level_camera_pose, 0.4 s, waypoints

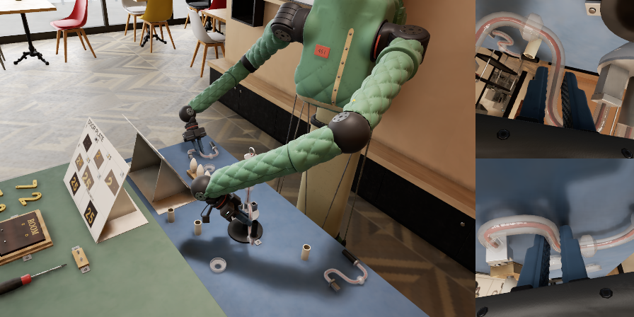R -139 1009 1566, 36 76 -54, 83 0 55, 12. L 86 894 954, 77 63 -5, -9 19 98, 16. Base. Camera 1028, 3 55 83, 100 -5 0
R465752642536576446583500555012 L521724489577563495491519598016 B500500500

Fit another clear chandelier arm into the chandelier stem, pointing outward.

R465751642536576446583500555000 L521723488577563495491519598030
